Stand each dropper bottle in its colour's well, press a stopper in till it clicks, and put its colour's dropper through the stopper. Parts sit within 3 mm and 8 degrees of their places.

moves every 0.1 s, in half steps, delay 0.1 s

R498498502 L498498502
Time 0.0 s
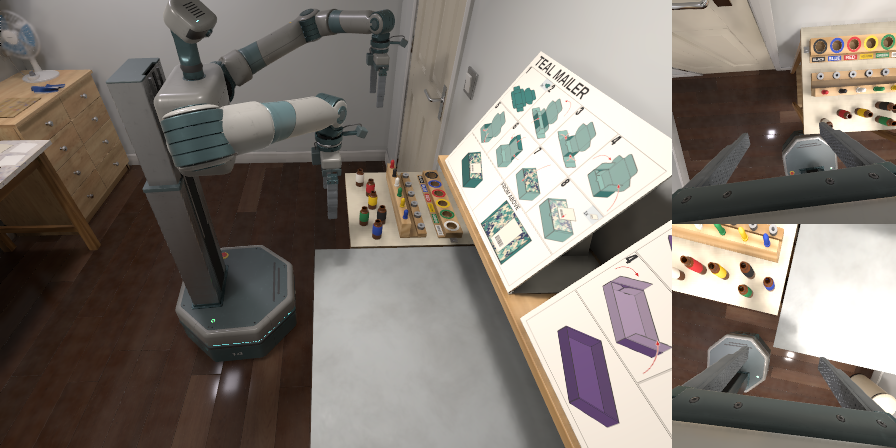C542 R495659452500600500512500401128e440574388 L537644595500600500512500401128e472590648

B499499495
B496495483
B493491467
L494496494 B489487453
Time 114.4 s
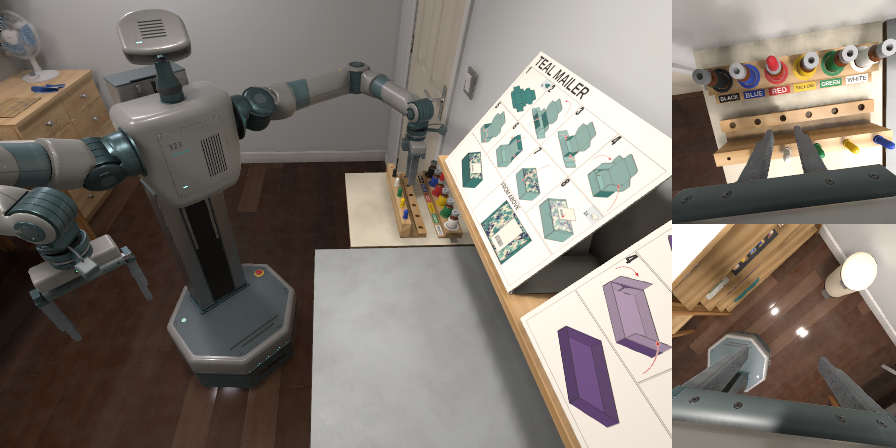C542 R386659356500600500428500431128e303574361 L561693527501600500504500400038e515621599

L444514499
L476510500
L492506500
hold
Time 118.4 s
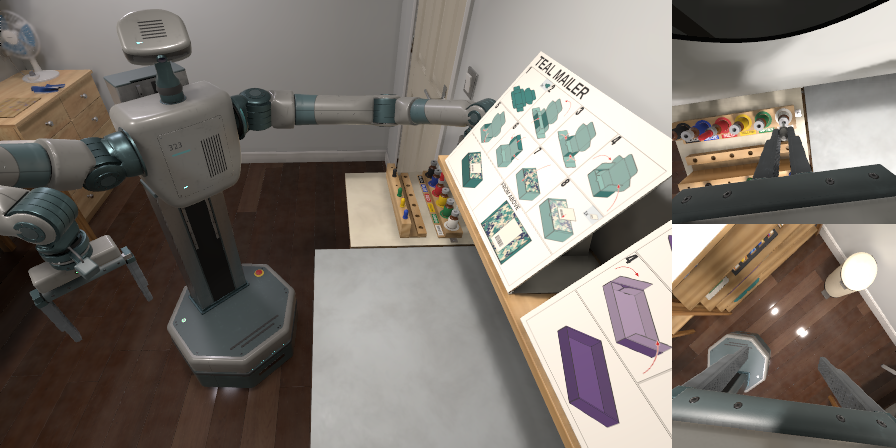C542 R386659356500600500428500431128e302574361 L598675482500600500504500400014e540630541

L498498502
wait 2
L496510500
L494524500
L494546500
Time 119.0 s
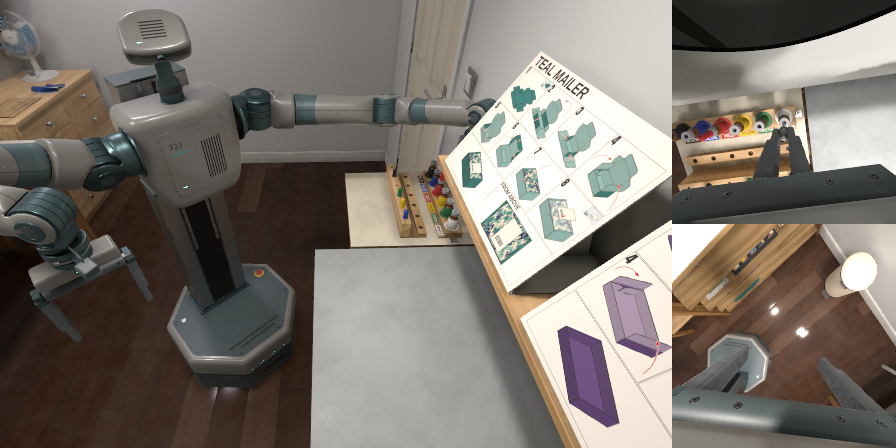C542 R386659356500600500428500431128e302574361 L598676482500600500504500400014e540631541

L496560502
L496562502
L498554502
L498536500
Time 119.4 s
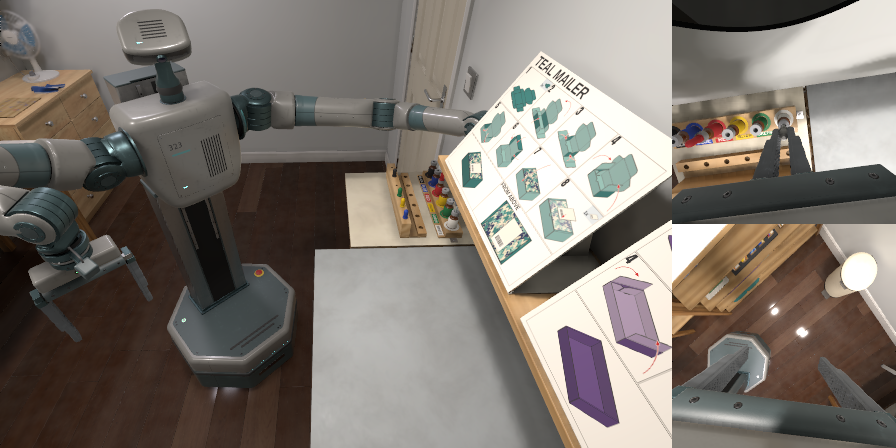C542 R386659356500600500428500431128e302574361 L597686482500600500504500400014e539636543

L498522500
L498510500
L498506500
hold
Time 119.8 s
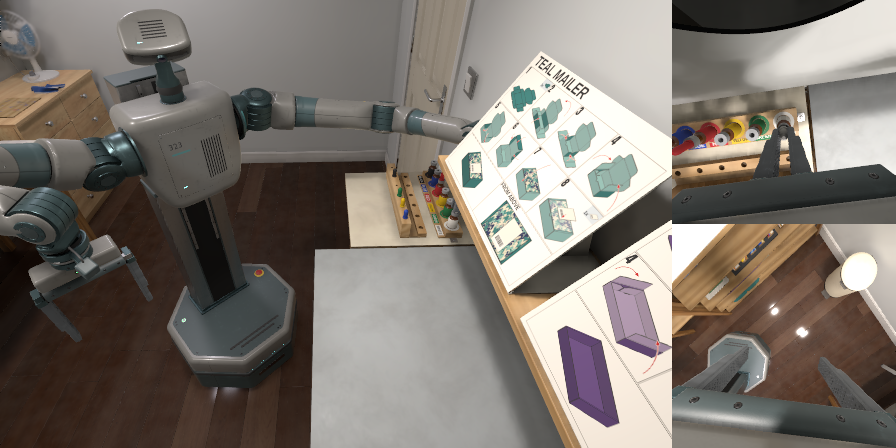C542 R386659356500600500428500431128e302574361 L597690482500600500504500400014e539637543

L498502502
hold
hold
L498502502500500500524
hold
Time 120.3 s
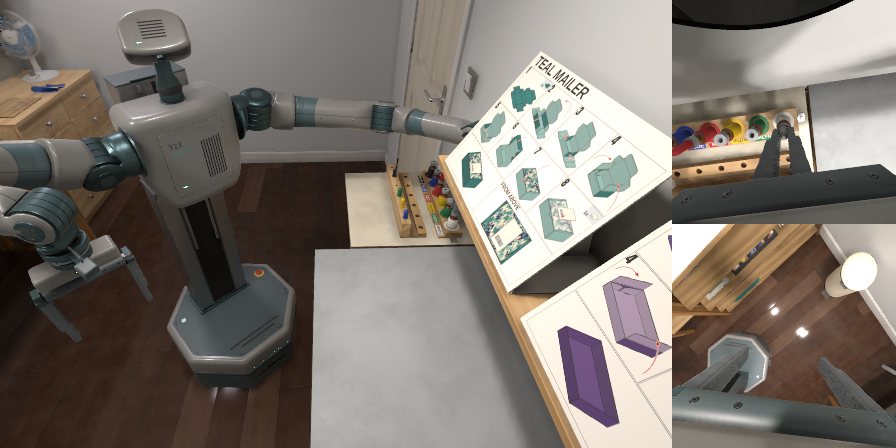C542 R386659356500600500428500431128e302574361 L597690482500600500504500400034e539637543

hold
hold
L494480502
L488454502
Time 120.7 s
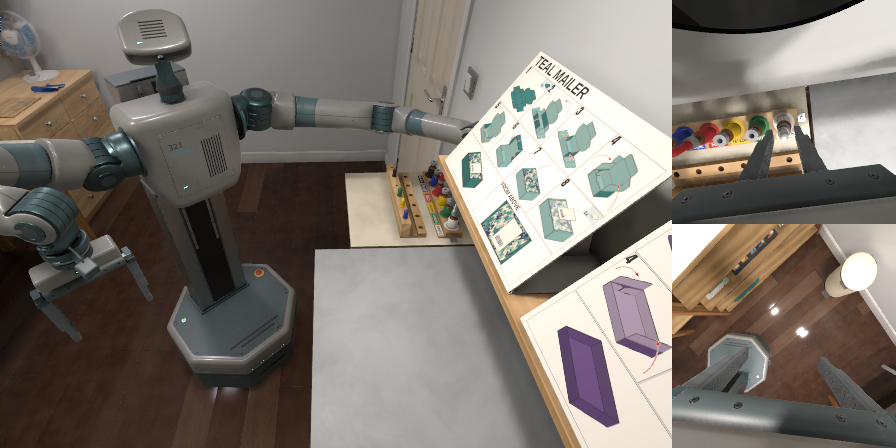C542 R386659356500600500428500431128e302574361 L597690482500600500504500400038e539637543

L476436508
L458432514e498474528
L438448523
L418472529
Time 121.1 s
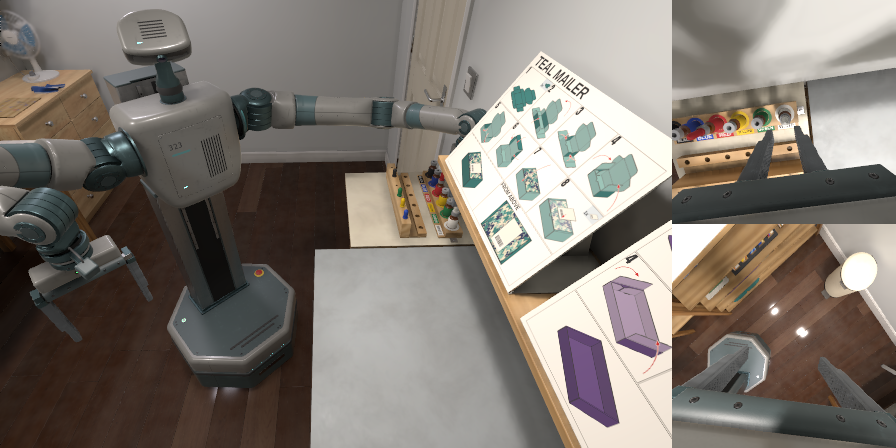C542 R386659356500600500428500431128e302574361 L591680484501600500504500400038e539633548

L402500535
L392522537
L390536537
L390546537
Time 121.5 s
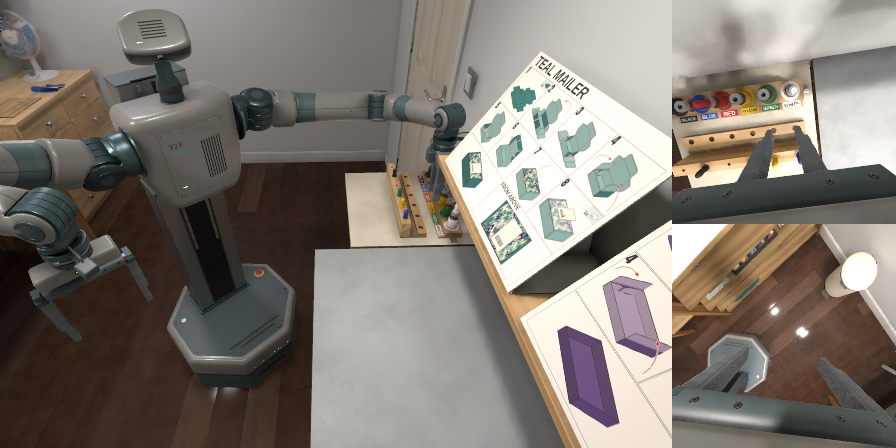C542 R386659356500600500428500431128e302574361 L574682490502600500504500400038e535634563

L396552535
L408554531
L430552523
L458546514
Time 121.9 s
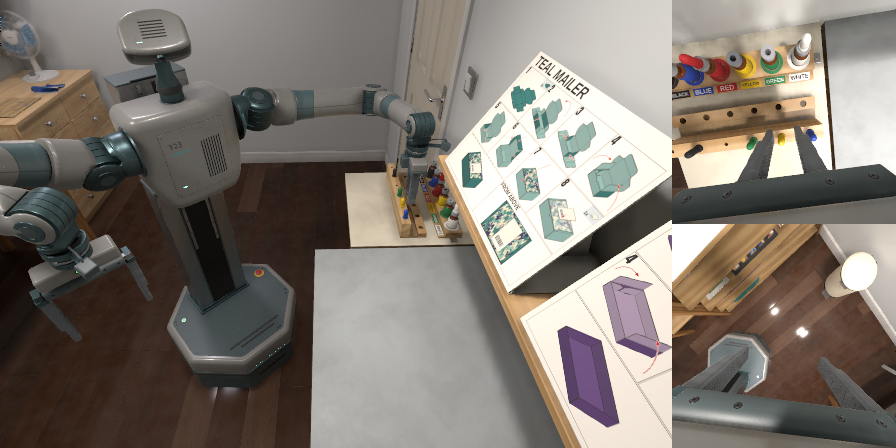C542 R386659356500600500428500431128e303574361 L558691495501600500504500400038e530635575

L480534508
L492520502
hold
hold
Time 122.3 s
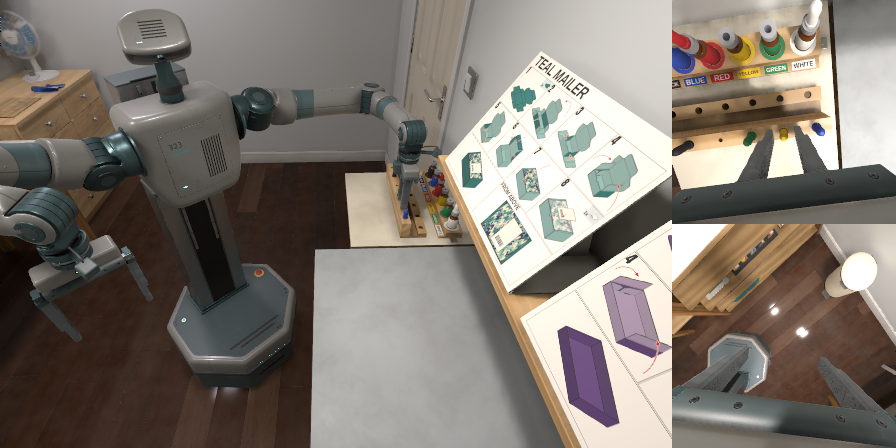C542 R386659356500600500428500431128e303574361 L556696496500600500504500400038e529635577

hold
L498496500500500500474
hold
hold
hold
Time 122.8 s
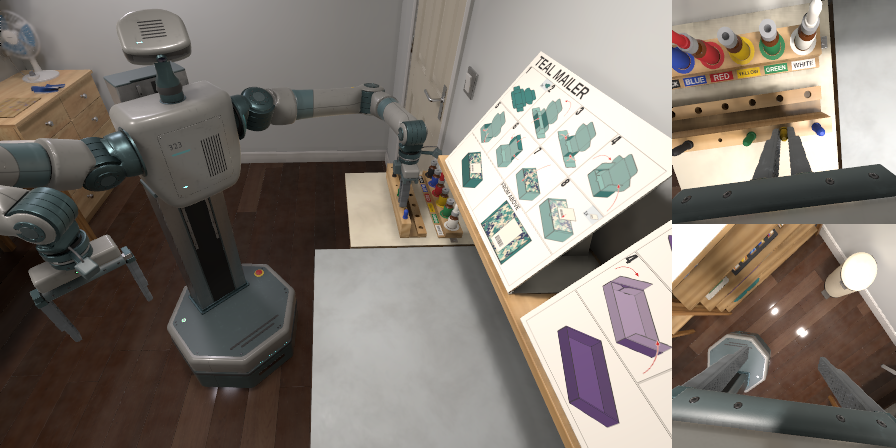C542 R386659356500600500428500431128e303574361 L556696496500600500504500400014e529636577

L500494502
L498472502
L498446502
L498424500
L500416500
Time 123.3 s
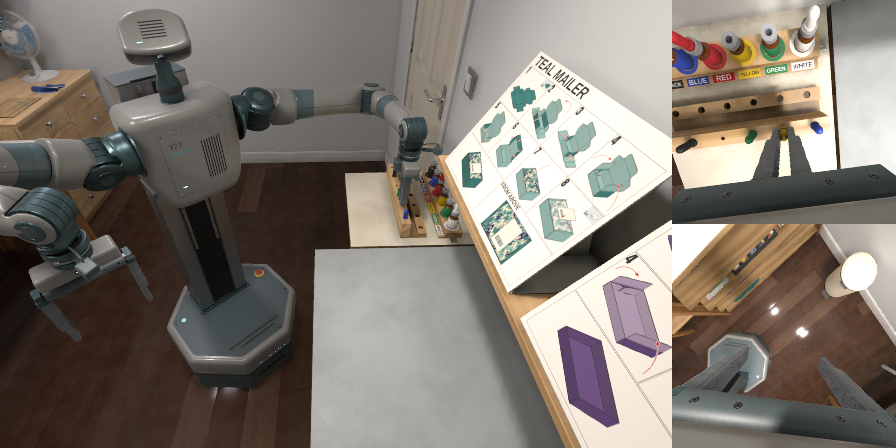C542 R386659356500600500428500431128e303574361 L556690496500600500504500400014e529634576

L508422504e510480484
L522436510
L546452521
L572466533
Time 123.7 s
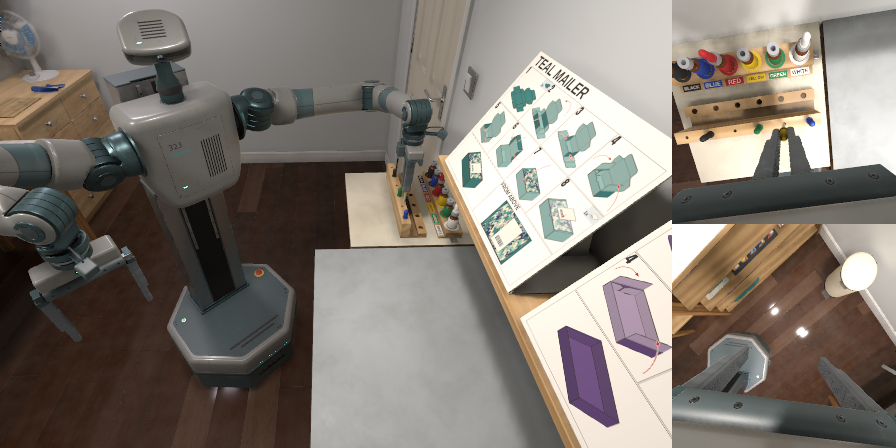C542 R386659356500600500428500431128e303574361 L558678497500600500504500400014e530631575

L597476543
L613484549
L619492551
L619496551
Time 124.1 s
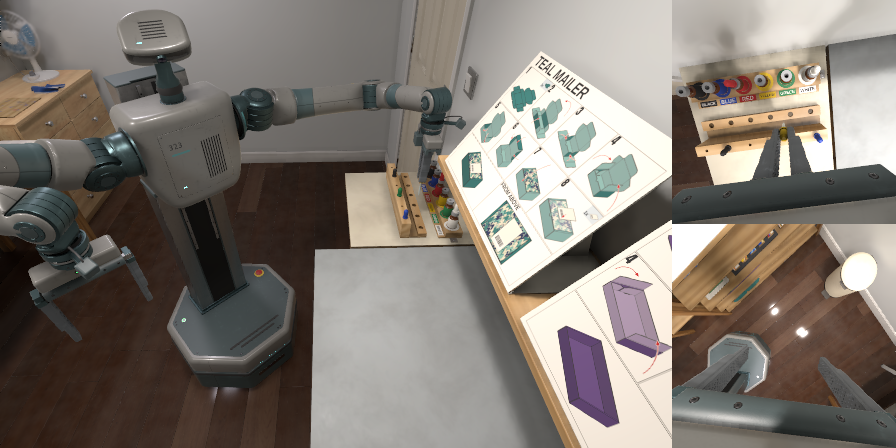C542 R386659356500600500428500431128e303574361 L576674504499600500504500400014e531630572

L607500547
L592502539
L562504527
L534504516
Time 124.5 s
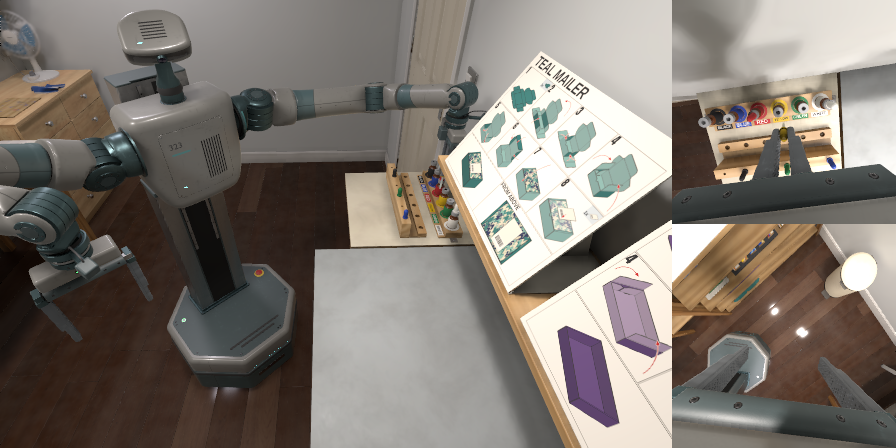C542 R386659356500600500428500431128e302574361 L594674512499600499504499400014e534631566

hold
hold
L500498500
hold
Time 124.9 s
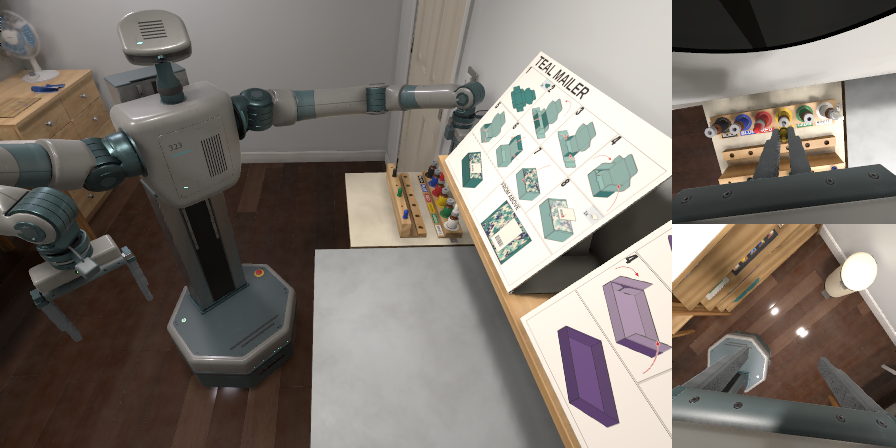C542 R386659356500600500428500431128e302574361 L597675513500600500504500400014e534631566

hold
hold
hold
L494510502
L494524502
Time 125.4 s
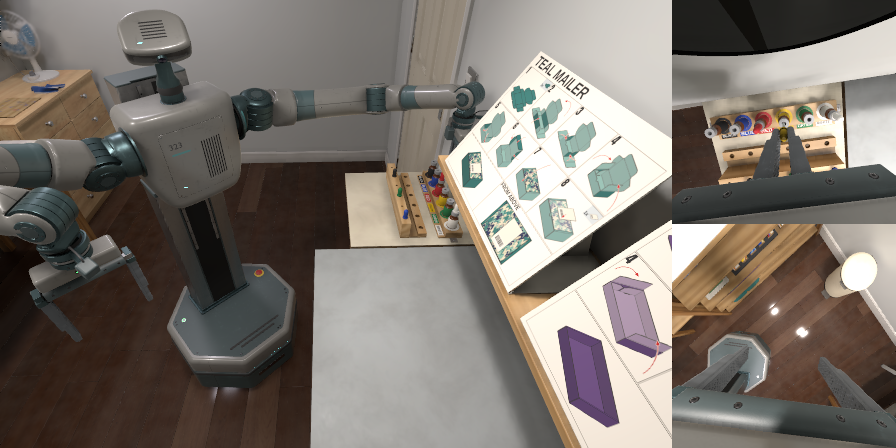C542 R386659356500600500428500431128e302574361 L597675513500600500504500400014e534631566

L494546502
L496560500e496512508
L496562500
L498552500
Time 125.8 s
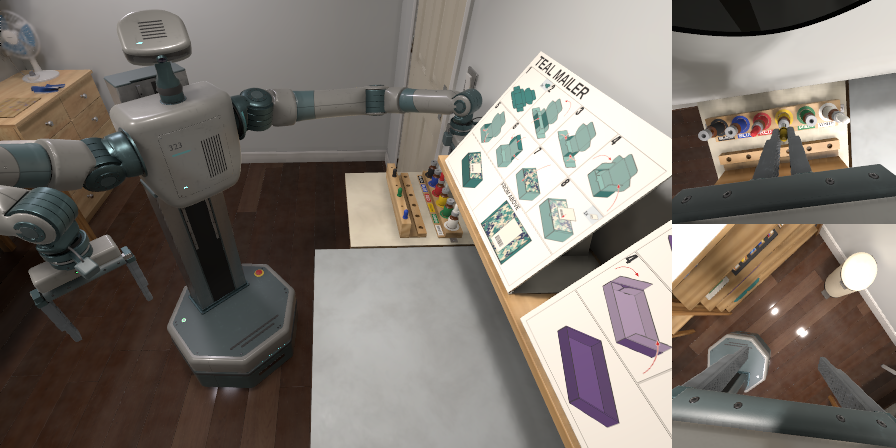C542 R386659356500600500428500431128e302574361 L596683513500600500504500400014e533633568

L498536502
L498522500
L498510500
L498504500
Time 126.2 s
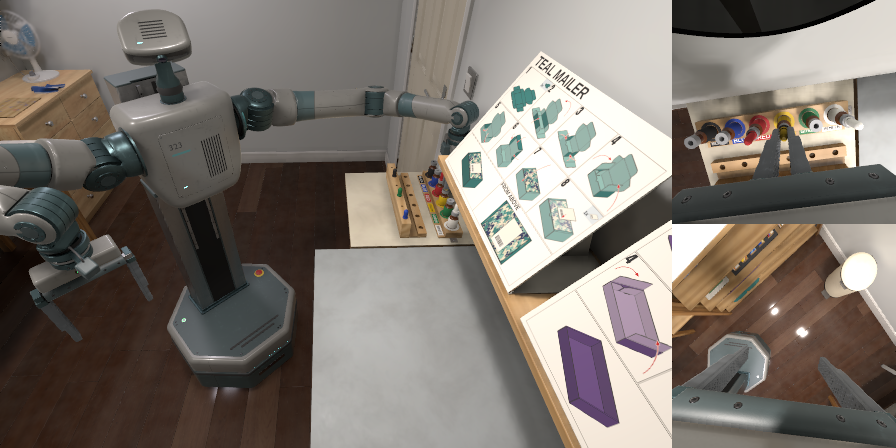C542 R386659356500600500428500431128e303574361 L596690513500600500504500400014e533634569

L498502500
hold
hold
L498502500500500500524
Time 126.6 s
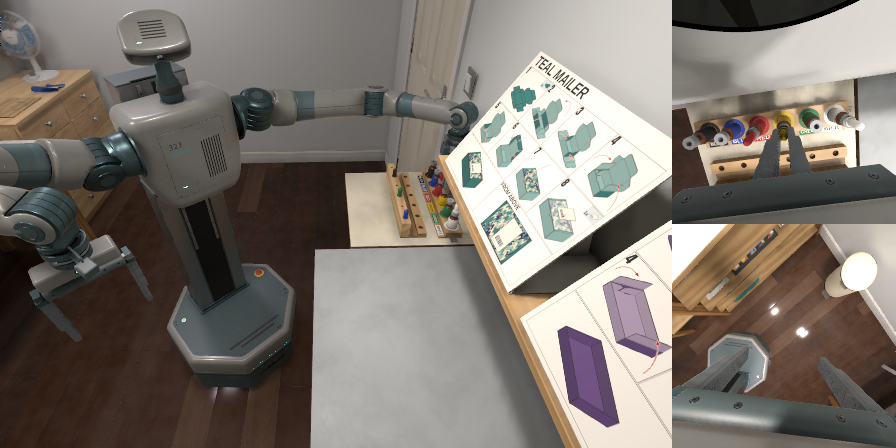C542 R386659356500600500428500431128e303574361 L596690513500600500504500400014e533634569

hold
hold
hold
L480498500
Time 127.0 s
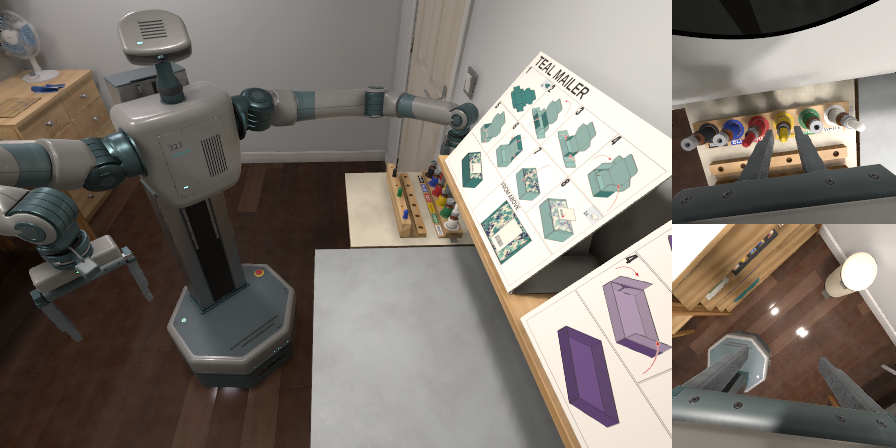C542 R386659356500600500428500431128e303574361 L596691513500600500504500400038e533635569

L450500501
L414502499
L386504497
L370506498
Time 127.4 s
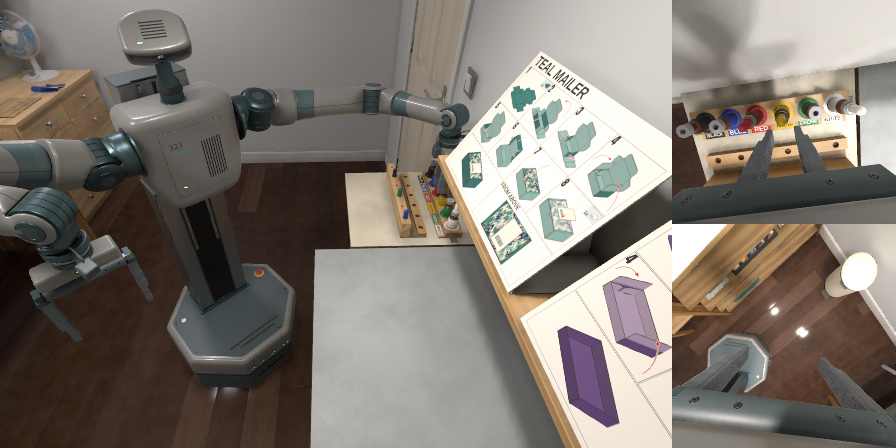C542 R386659356500600500428500431128e303574361 L585691513501600500504500400038e529633577

L362508496
L368510498
L380512497
L408514499
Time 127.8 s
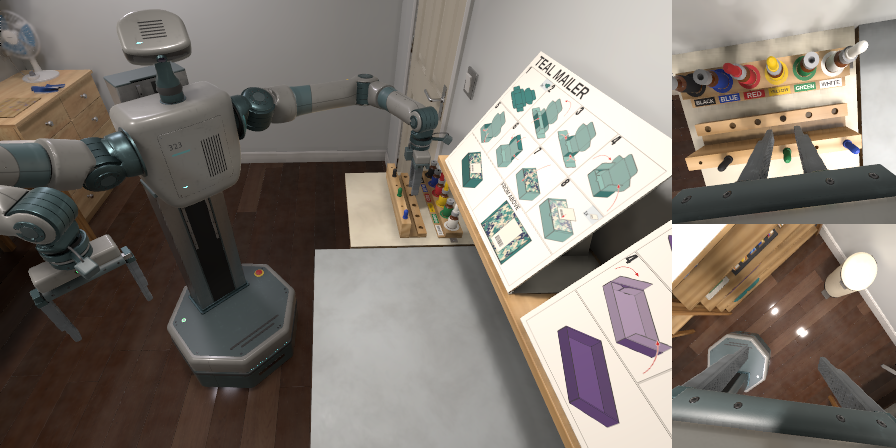C542 R386659356500600500428500431128e303574361 L562693512502600500504500400038e523629588

L444514499
L476510498
L492506500
hold
